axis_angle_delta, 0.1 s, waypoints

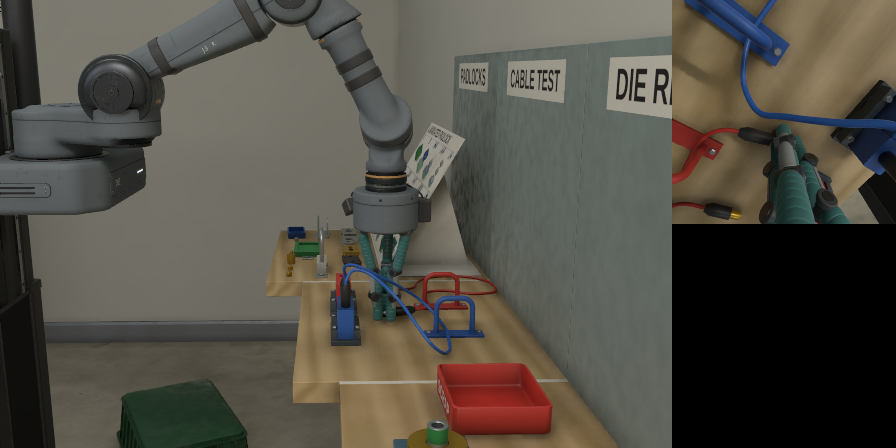R 586 -77 873, 0 1 -100, -20 -98 -1, 8. Camera 514 -1176 1252, 0 98 -21, 100 0 0

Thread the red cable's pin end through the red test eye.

position: -0.2 0.1 -0.1; rotation: -0.19 0.15 -0.97 1.1; gripper: 0.0
